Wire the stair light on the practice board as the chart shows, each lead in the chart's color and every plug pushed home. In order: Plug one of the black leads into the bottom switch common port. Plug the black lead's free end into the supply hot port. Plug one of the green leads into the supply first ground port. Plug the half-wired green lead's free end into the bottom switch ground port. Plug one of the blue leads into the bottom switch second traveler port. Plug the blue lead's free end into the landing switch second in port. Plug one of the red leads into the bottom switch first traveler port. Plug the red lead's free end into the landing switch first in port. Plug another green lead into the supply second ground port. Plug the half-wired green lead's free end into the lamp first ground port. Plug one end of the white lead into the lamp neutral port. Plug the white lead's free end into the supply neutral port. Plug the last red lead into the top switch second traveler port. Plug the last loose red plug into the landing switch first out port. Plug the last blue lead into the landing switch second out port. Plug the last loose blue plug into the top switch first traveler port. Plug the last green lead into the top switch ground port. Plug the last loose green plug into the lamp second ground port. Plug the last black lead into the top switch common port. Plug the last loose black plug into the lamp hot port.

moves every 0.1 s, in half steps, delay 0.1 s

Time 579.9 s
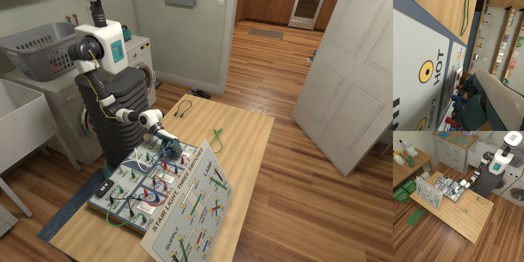C542 R479694415509553416600499510000t517537606i518559607m506546563r490543555l478542550e390689495

hold
Rt505518490
Rt504519488i504482488
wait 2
R498504503
R498498503
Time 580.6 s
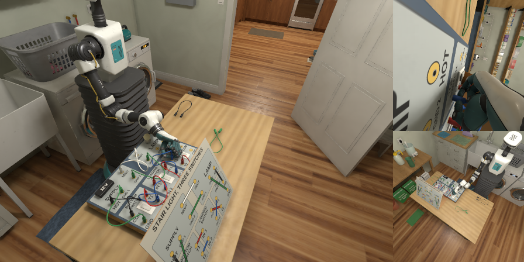C542 R479696415509554416600499510000t516537605i518559607m506546563r490543555l478542550e389690495

R498494503
R498492503
R498492503
hold
R498492503
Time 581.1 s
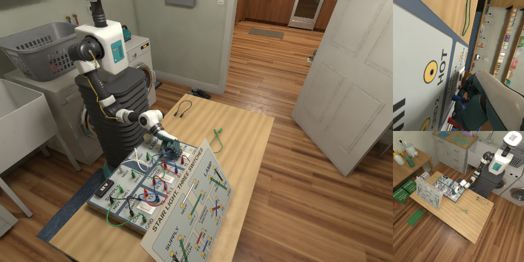C542 R479696415508554416600500510000t517537606i518559608m506546563r490543555l478542550e390690495

hold
Rt502514491i503485491
Rt500505498i501494498
Rt500499500i500501500
Rt500496501i499503499
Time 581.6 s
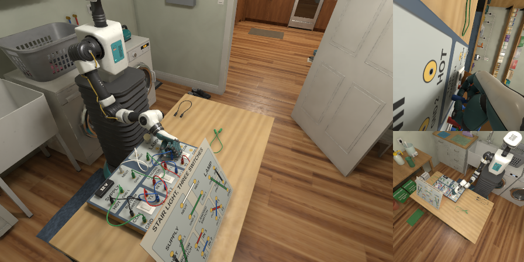C542 R479695415508554416600500510000t518537606i519559608m506546563r490543555l478542550e390690495

Rt500495501i499505499
hold
Rm500500501r500499501l500500501
Rt500498499m500499505r500498504l501497503
Rm500498507r500497505l500499504
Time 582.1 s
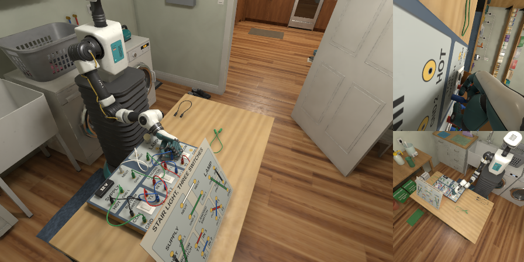C542 R479695415508554416600500510008t517532607i518564607m506546563r490543555l478542550e390690495

Rm500498508r500499506l501498504
Rt500499500m500500505l501500505
Rm500500504r500500502
R499496504r500500502l500500503
R498490513r500500502
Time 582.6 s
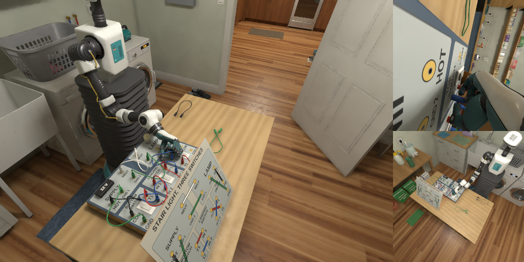C542 R479695415508554416600500510009t517530606i518565607m506544572r490541563l479539557e390690495

R496480524t500499500r500500502l500500502
R496464534r500500502
R497446537
R497426532503502499500
R499412523506502499500
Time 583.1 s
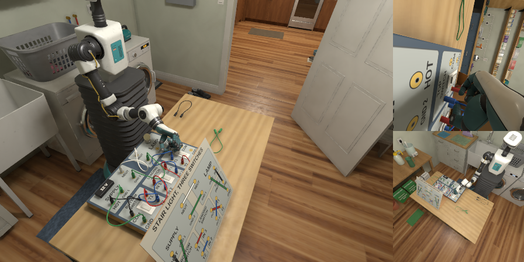C542 R478688421508554416600500510010t518529606i518565607m506543574r490540566l479539560e391690499

R499402516517502497500
R498398511529504493500
R494408508543508491500
R492428512552512492500
R495462514555512501500
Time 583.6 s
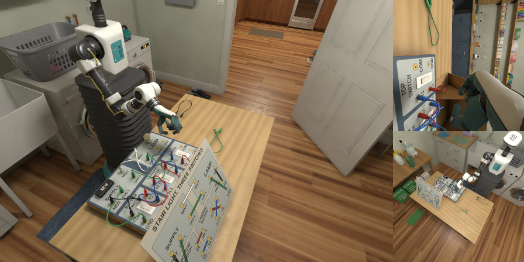C542 R477665425508570429600494506010t518529606i518565607m506543574r490541566l479539560e403682491

R497488515552508509500
R501506513540502515500
R500508510526498515500
R500504507513498509500
R499500504
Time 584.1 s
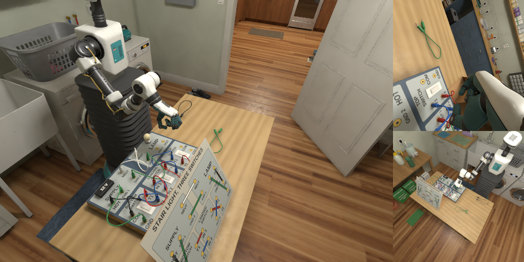C542 R477663429498592462600502499010t518529606i518565607m506543574r490541566l479539560e410672479

hold
hold
B502503505
B508512518
B516523535
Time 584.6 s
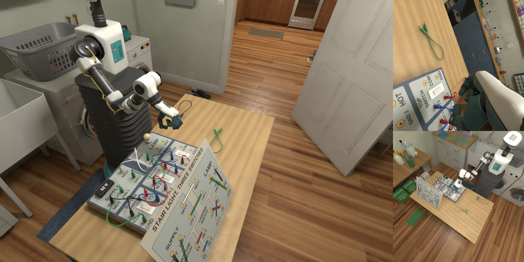C542 R478664430497593463600503500010t518529606i518565607m506543574r490541566l479539560e411672479

B522532550
B525538559
B525539559
R497496501 B522534551
B516524538
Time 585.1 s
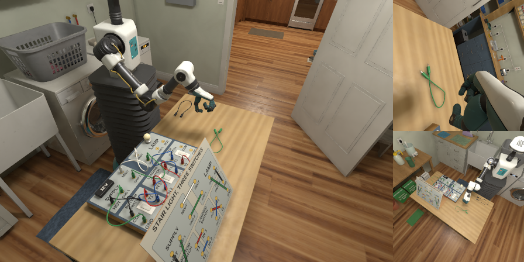C542 R521664466504593463598504519010t518529606i518565608m506543574r490541566l479539560e442671499

B508513520
hold
hold
hold
hold
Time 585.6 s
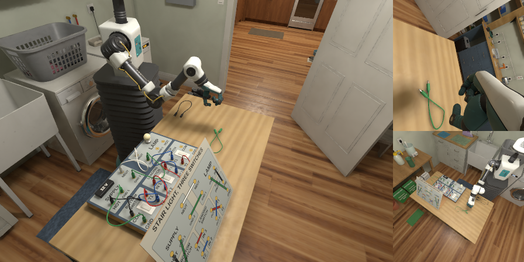C542 R528663475506593464597503524010t518529606i518565608m506543574r490541566l479539560e451672506

hold
hold
hold
hold
hold
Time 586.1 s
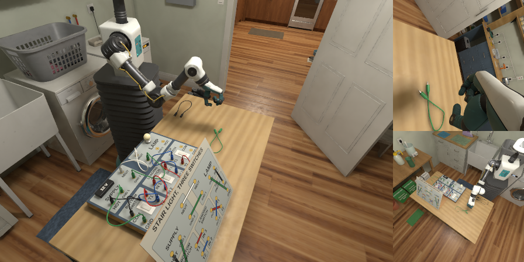C542 R529664476506593464597503524010t518529606i518565608m506543574r490541566l479539560e452671507

hold
R508518503511498502500
R515542503523496506500
R517566500538496509500
R517580497549498509500
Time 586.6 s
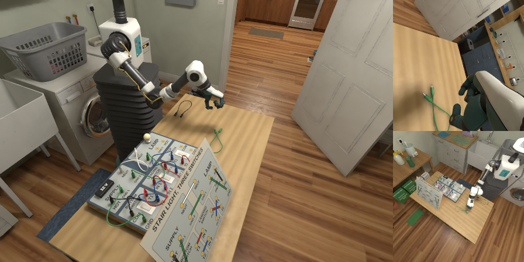C542 R531670476504597474596503527010t518529606i518565608m506543574r490541566l479539560e451671504

R509580494556502510500
R500568493556506510500
R493556493555512508500
R488546492550514508500
R488542492542514507500
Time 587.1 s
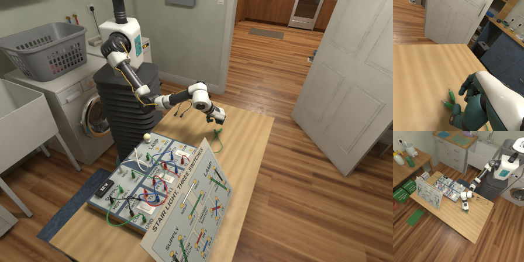C542 R532690476494597524597501522010t518529606i518565608m506543574r490541566l479539560e445669490

R490544493531512504500
R494540498516506501500
R497530501
R498514503
hold
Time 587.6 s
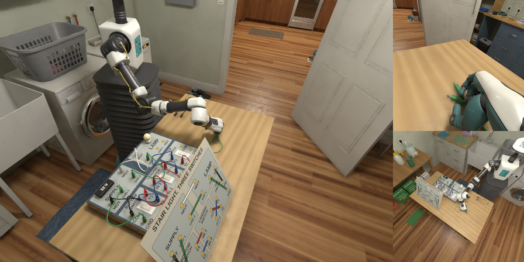C542 R531700475493590542599500516010t518529606i518565608m506543574r490541566l479539560e441668486

R499496502
hold
Rt499493500i499506500
R498490503t498485505i498517506
R498484503t497486507i498515506
R499482502t497489506i498511505
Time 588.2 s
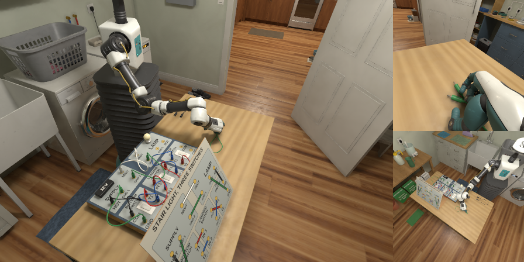C542 R531700475493591542599500516025t516519609i516576612m506543574r490541566l479539560e441669486

R499482502t498494503i499504502
R498482503t500497501
R498482503t500499500
Rt501500500
hold
